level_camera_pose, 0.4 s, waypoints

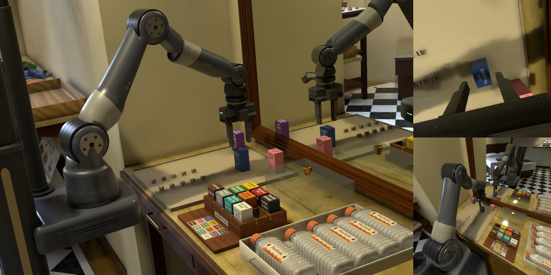R 50 589 1753, 0 100 0, 91 0 42, 52. Base. Camera 700, -3 31 95, 99 10 0
R512647688500600500591500542052 B500500500

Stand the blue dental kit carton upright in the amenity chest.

R512656688500600500591500542052
